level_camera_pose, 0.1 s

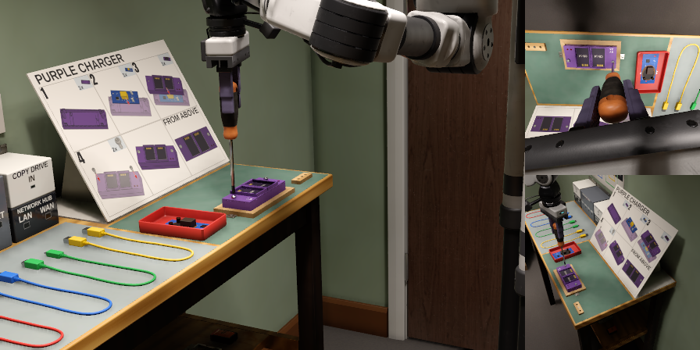R -70 317 1504, 0 100 1, -24 0 -97, 32. Camera 518, -1 29 96, 100 5 0
R483579626500600501476500403032

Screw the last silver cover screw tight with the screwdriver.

R482579627500600500524500403022
